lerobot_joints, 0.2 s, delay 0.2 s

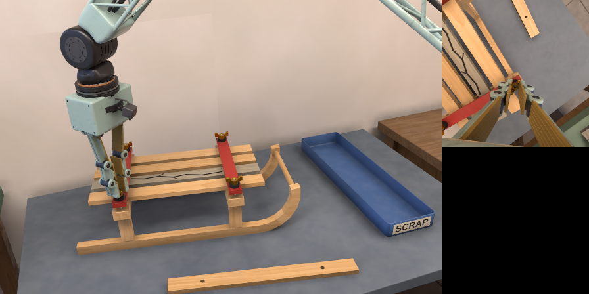R joints -31 47 87 0 46 -170, 783 451 199, 0 0 -100, -36 93 0, 17. Torso joints 146. Base. Camera -97 773 764, 72 -52 -47, -61 -79 -5
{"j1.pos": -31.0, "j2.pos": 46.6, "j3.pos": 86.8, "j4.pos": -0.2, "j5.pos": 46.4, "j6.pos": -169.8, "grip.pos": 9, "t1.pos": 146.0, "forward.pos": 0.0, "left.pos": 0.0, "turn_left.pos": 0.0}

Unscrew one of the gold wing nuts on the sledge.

{"j1.pos": -31.0, "j2.pos": 46.7, "j3.pos": 86.7, "j4.pos": -0.3, "j5.pos": 46.5, "j6.pos": -150.7, "grip.pos": 27, "t1.pos": 146.0, "forward.pos": 0.0, "left.pos": -0.1, "turn_left.pos": 0.0}
